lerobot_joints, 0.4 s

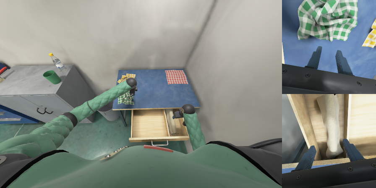R joints -21 15 5 126 15 -96 0, 442 -354 842, 14 0 -99, -8 100 -2, 70. L joints 34 28 -59 105 30 -90 -34, 696 47 899, 26 0 -96, 96 -4 26, 37. Torso joints 906. Base. Camera 132 -5 1655, 58 -3 -81, -5 -100 0
{"right_j1.pos": -21.2, "right_j2.pos": 14.9, "right_j3.pos": 5.0, "right_j4.pos": 126.2, "right_j5.pos": 15.2, "right_j6.pos": -96.4, "right_j7.pos": -0.1, "right_grip.pos": 64, "left_j1.pos": 34.2, "left_j2.pos": 27.6, "left_j3.pos": -59.3, "left_j4.pos": 104.8, "left_j5.pos": 29.9, "left_j6.pos": -90.4, "left_j7.pos": -33.5, "left_grip.pos": 33, "t1.pos": 905.7, "forward.pos": 0.0, "left.pos": 0.0, "turn_left.pos": 0.0}

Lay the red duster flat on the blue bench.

{"right_j1.pos": -19.7, "right_j2.pos": 15.8, "right_j3.pos": 4.5, "right_j4.pos": 125.5, "right_j5.pos": 16.0, "right_j6.pos": -97.5, "right_j7.pos": -1.1, "right_grip.pos": 60, "left_j1.pos": 34.2, "left_j2.pos": 27.6, "left_j3.pos": -59.3, "left_j4.pos": 104.8, "left_j5.pos": 29.9, "left_j6.pos": -90.4, "left_j7.pos": -33.5, "left_grip.pos": 33, "t1.pos": 905.7, "forward.pos": 0.0, "left.pos": 0.1, "turn_left.pos": 0.0}
